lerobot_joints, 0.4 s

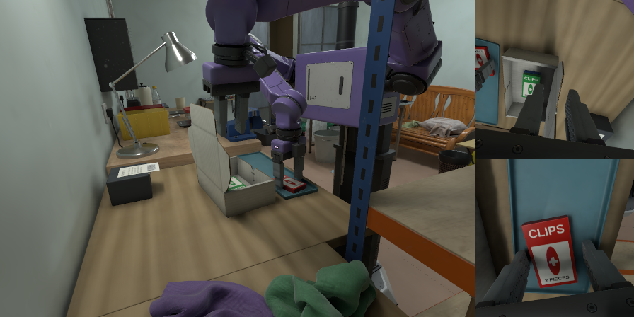R joints 113 -9 58 89 -43 -68 7, 393 110 27, 0 0 -100, -100 -9 0, 70. L joints 134 13 22 61 14 -91 -57, 620 196 232, -2 -21 -98, 100 -6 0, 30. Torso joints 728. Base. Camera 850 636 340, -45 -83 -33, -86 50 -6
{"right_j1.pos": 113.4, "right_j2.pos": -9.0, "right_j3.pos": 58.3, "right_j4.pos": 89.5, "right_j5.pos": -43.2, "right_j6.pos": -68.0, "right_j7.pos": 6.9, "right_grip.pos": 74, "left_j1.pos": 133.5, "left_j2.pos": 12.6, "left_j3.pos": 21.9, "left_j4.pos": 60.8, "left_j5.pos": 14.5, "left_j6.pos": -91.2, "left_j7.pos": -56.9, "left_grip.pos": 32, "t1.pos": 728.4, "forward.pos": 0.0, "left.pos": 0.0, "turn_left.pos": 0.0}

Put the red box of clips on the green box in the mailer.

{"right_j1.pos": 112.4, "right_j2.pos": -9.6, "right_j3.pos": 57.4, "right_j4.pos": 88.5, "right_j5.pos": -43.8, "right_j6.pos": -67.2, "right_j7.pos": 6.3, "right_grip.pos": 53, "left_j1.pos": 133.4, "left_j2.pos": 12.6, "left_j3.pos": 21.9, "left_j4.pos": 60.8, "left_j5.pos": 14.5, "left_j6.pos": -91.2, "left_j7.pos": -56.9, "left_grip.pos": 32, "t1.pos": 728.4, "forward.pos": 0.0, "left.pos": 0.0, "turn_left.pos": 0.0}
